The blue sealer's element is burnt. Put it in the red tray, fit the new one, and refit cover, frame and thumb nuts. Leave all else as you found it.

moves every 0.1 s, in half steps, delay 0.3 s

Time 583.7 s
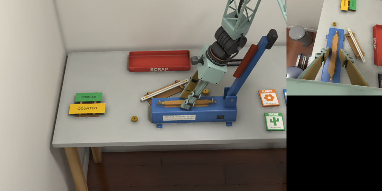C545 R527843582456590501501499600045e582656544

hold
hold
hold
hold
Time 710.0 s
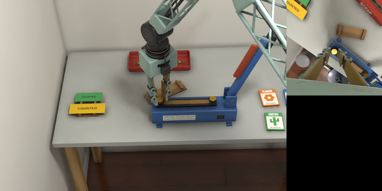C545 R500839582500600500587500550033e551662529

hold
R500500500500534500500
R500500500500568500500
R500500500500580500500
R498500499500580500500
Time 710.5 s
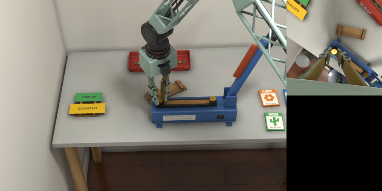C545 R500839582500600500589500546024e551662529

R498500499500578500500
R498500499500578500500
R500500500499580502500
R500500500499578502500
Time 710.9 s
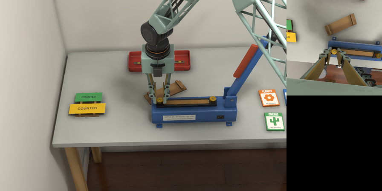C545 R500839582500600500599500487024e551662529

R498500499500578500500
R498500499501580498500
R498500499500580500500
R497500500497578503500
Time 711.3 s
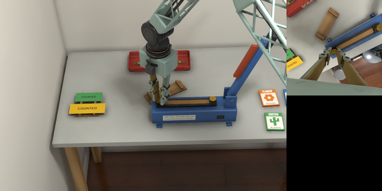C545 R500839582500600500574500433024e551662529

R497500500499578502500
R499500502500580500500
R500500500501580498500
R499500502502578501500
